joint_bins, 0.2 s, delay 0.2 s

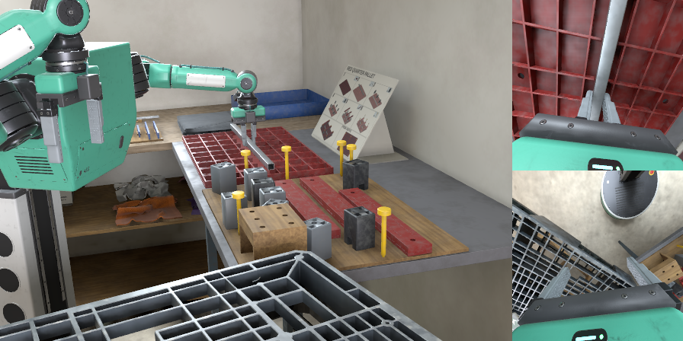R joints 121 84 -83 132 -60 115 -125, 327 -384 338, 0 0 -100, 0 100 0, 110. L joints 104 118 -110 100 82 -84 -76, 253 733 50, -1 0 -100, 86 50 -1, 20. Torso joints 640. Base. Camera 888 -1210 576, -29 91 -29, 96 29 -4

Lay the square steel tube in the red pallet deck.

128 128 128 128 128 128 128 255 125 118 125 117 138 117 124 0 128 128 128 128
